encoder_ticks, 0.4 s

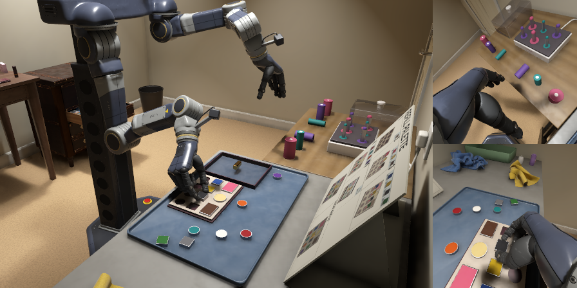R joints 18 16 -10 99 -36 -87 94, 499 -403 30, 49 -10 -86, -17 -98 1, 12, tips 16 28 124, 16 65 125, 6 43 70, -10 41 62, -22 40 56. L joints 0 101 -97 63 75 -98 125, 584 5 182, 7 -22 -97, -47 -87 16, 96, tips 15 12 123, 21 -106 124, 4 -106 125, -13 -107 122, -28 -104 102. Torso joints 526. Base. Camera 795 -1065 529, -32 84 -44, 93 36 1
2258,2236,1935,3179,1641,1054,3121,12,16,28,124,16,65,125,6,43,70,-10,41,62,-22,40,56,2052,3203,948,2760,2904,935,3471,96,15,12,123,21,-106,124,4,-106,125,-13,-107,122,-28,-104,102,526,0,0,2048

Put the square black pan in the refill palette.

2258,2236,1935,3178,1640,1054,3121,14,16,25,124,16,67,125,6,43,70,-10,41,63,-21,40,56,2052,3203,948,2760,2904,935,3471,96,15,12,123,21,-106,124,4,-106,125,-13,-107,122,-28,-104,102,526,0,0,2048
